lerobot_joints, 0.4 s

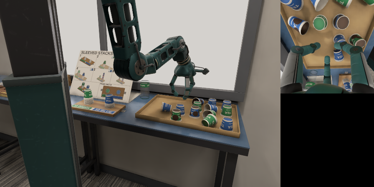R joints -28 4 106 -9 -71 -166, 430 166 86, -1 1 -100, -97 -23 0, 45, tips 0 -31 152, 27 16 152, -27 15 152. Torso joints 745. Base. Camera -27 -532 356, 31 90 -31, 94 -33 -1
{"j1.pos": -27.5, "j2.pos": 4.2, "j3.pos": 105.5, "j4.pos": -9.0, "j5.pos": -71.0, "j6.pos": -165.7, "grip.pos": 31, "thumb_x.pos": 0.0, "thumb_y.pos": -30.9, "thumb_z.pos": 152.4, "index_x.pos": 26.9, "index_y.pos": 15.6, "index_z.pos": 152.2, "middle_x.pos": -26.6, "middle_y.pos": 15.3, "middle_z.pos": 152.2, "t1.pos": 745.1, "forward.pos": 0.0, "left.pos": 0.0, "turn_left.pos": 0.0}

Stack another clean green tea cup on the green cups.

{"j1.pos": -20.0, "j2.pos": 10.9, "j3.pos": 94.7, "j4.pos": -7.4, "j5.pos": -66.4, "j6.pos": -168.7, "grip.pos": 31, "thumb_x.pos": 0.0, "thumb_y.pos": -30.6, "thumb_z.pos": 152.4, "index_x.pos": 26.5, "index_y.pos": 15.5, "index_z.pos": 152.2, "middle_x.pos": -26.6, "middle_y.pos": 15.0, "middle_z.pos": 152.2, "t1.pos": 745.1, "forward.pos": 0.2, "left.pos": -0.1, "turn_left.pos": 0.0}
